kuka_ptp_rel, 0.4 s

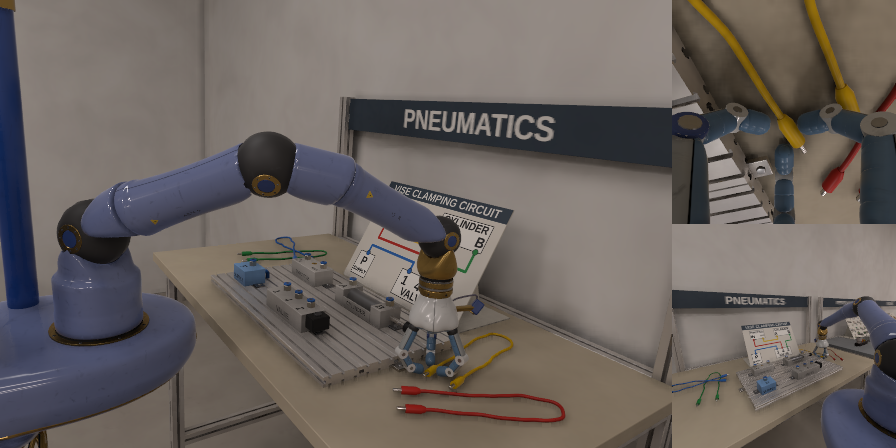R joints 49 61 41 70 -43 63 127, 579 -282 3, 1 -5 -100, -66 -75 3, 28, tips 0 -22 133, 19 11 133, -19 11 133. Torso joints 526. Base. Camera 5 -887 461, 49 84 -23, 87 -50 6

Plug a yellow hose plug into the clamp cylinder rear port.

PTP_REL {A1 -0.13, A2 0.41, A3 -0.29, A4 -0.14, A5 -0.06, A6 -0.35, A7 -0.05}
GRIP(18.7)
SET_thumb({thumb_x 0.0, thumb_y 4.9, thumb_z -0.4})
SET_index({index_x -5.1, index_y -3.1, index_z -0.3})
SET_middle({middle_x 4.1, middle_y -3.0, middle_z -0.3})
